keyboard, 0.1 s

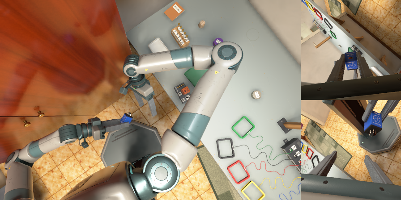R -19 905 32, 21 76 -62, -65 58 49, 88. L -131 918 -36, 87 46 17, -49 77 41, 34. Camera 1091, -1 100 8, 100 1 0

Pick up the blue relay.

R> d15 f4 w7 q3 j2 L> r2 w4 k3 q2 l1 x10
